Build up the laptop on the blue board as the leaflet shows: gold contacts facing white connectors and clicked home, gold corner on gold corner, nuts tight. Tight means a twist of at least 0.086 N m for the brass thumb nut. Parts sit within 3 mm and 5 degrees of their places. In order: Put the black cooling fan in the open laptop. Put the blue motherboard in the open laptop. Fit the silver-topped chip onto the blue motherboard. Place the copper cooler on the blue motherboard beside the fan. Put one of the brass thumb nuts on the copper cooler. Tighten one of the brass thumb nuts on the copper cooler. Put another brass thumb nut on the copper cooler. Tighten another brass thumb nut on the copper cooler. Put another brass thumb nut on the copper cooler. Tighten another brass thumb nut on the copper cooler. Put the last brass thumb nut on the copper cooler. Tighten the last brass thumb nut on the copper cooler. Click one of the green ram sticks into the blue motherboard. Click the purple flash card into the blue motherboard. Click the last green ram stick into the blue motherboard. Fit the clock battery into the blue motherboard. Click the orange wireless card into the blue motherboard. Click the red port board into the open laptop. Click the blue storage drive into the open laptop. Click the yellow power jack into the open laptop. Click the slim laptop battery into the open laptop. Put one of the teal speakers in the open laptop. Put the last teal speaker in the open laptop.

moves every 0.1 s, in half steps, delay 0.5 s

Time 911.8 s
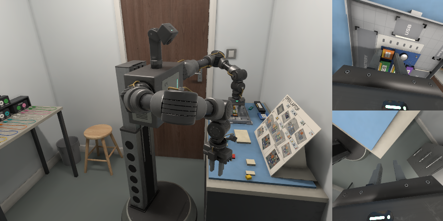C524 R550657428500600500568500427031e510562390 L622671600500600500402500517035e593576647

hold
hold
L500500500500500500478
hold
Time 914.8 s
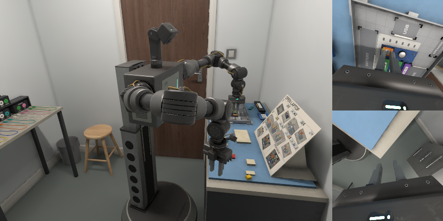C524 R550657428500600500568500427031e510562390 L622667600500600500402500517013e592576647

L467494405500502500526
L462498390500502500500e551482418
L457500383500504500500
L456502386
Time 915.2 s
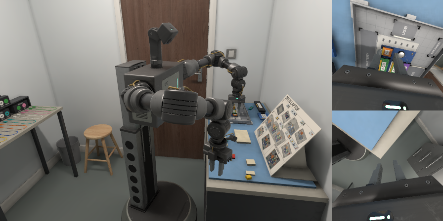C524 R550657428500600500568500427031e510562390 L621664597500600500402500517047e594575646

L456502386
L458502385498502501500e541492384
L458502385498504501500e533490381
L460500384
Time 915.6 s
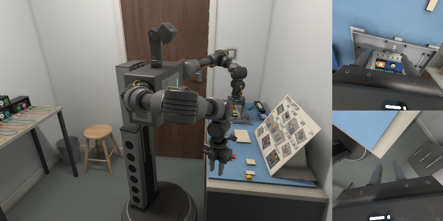C524 R550657428500600500568500427031e510562390 L615663581501600500402500519081e600573635

L458502385500502500500
L459500387500502500500
L459502387500504500500
L459500387e493498379
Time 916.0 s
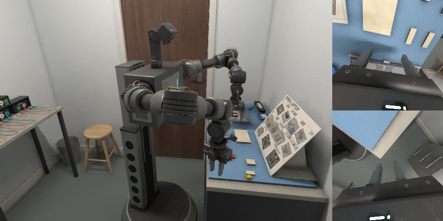C524 R550657428500600500568500427031e510562390 L606663556500600501402500521081e611570607

L458500385498504501500e484498380
L460500384e478500385
L458502385
L459502387500502500500e461494386
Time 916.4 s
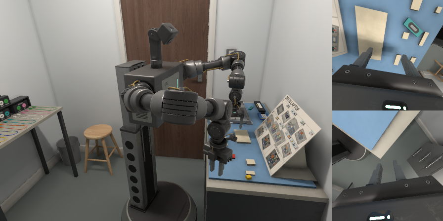C524 R550657428500600500568500427031e510562390 L598664536501600501402500522081e614570588

L461502392e454484391
L464502398e452488401
L470504417498502501500e461502426
L478510440
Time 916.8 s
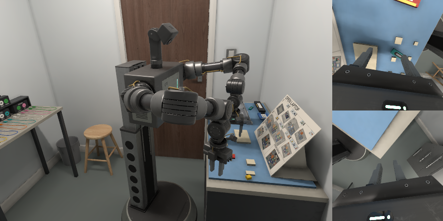C524 R550657428500600500568500427031e510562390 L590664513500600500403500524081e611570564

L491512469
L497512488
hold
hold
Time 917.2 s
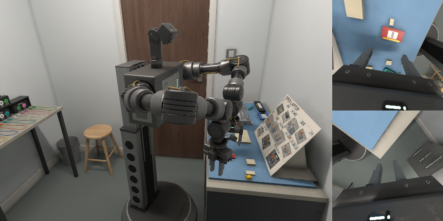C524 R550657428500600500568500427031e510562390 L581664489500600501403500525081e600569538

hold
hold
hold
L499520503499502498500
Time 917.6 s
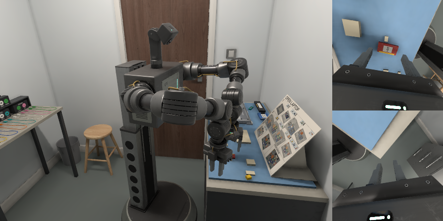C524 R550657428500600500568500427031e510562390 L579667483499600500403499526081e598571535

L499538503
L498544501
L499534498
L498522501
L501512502
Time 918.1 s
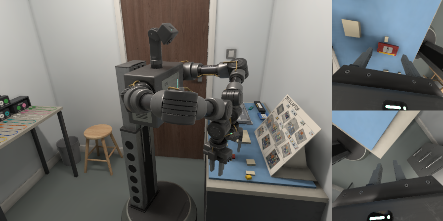C524 R550657428500600500568500427031e510562390 L580668483500600500404500526081e598572535

hold
hold
hold
hold
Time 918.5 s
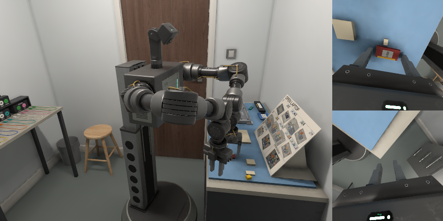C524 R550657428500600500568500427031e510562390 L579675483500600500404500527081e598577534

hold
L498500501500500500479
hold
hold
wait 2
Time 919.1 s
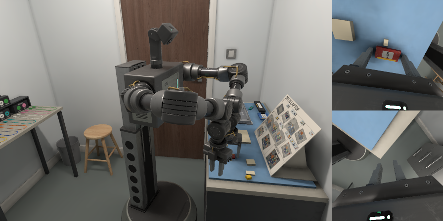C524 R550657428500600500568500427031e510562390 L579676483500600500404500527081e598578534

L500500500500500500493
hold
L500500500500500500504
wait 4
L500496500
L499490498
L499476498
L499462503
L505448517
L509442535e516452537
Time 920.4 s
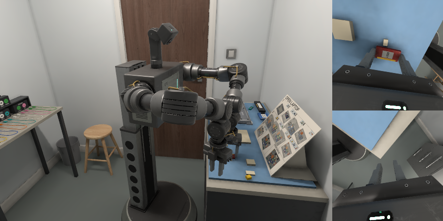C524 R550657428500600500568500427031e510562390 L579676483500600500404500527065e598578534

L520454565500498500500e530458563
L527472591e540470585
L532490608501496502500e544488601
L536498611e538490601
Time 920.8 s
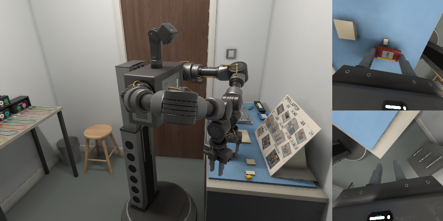C524 R550657428500600500568500427031e510562390 L579670483501600500404501527065e599573535

L535502614502496499500
L534502612
L532502613500496500500
L534502612
